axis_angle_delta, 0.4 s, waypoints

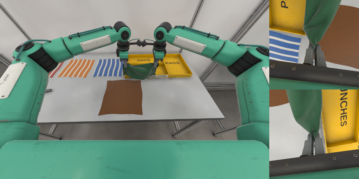R 643 -140 966, 6 0 -100, 100 1 6, 5. L 638 61 969, 6 0 -100, -100 -2 -6, 4. Base. Head 0 52. Camera 132 -1 1351, 61 0 -79, 0 -100 0

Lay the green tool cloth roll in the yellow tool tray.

right position: 14.9 -5.0 -0.8; rotation: 0.06 -1.00 0.04 4.5; gripper: 0.2
left position: 14.5 -5.0 -0.9; rotation: -0.02 -1.00 -0.02 4.0; gripper: 0.2
base: 0.0 0.0 0.0
head: 0.1 0.0
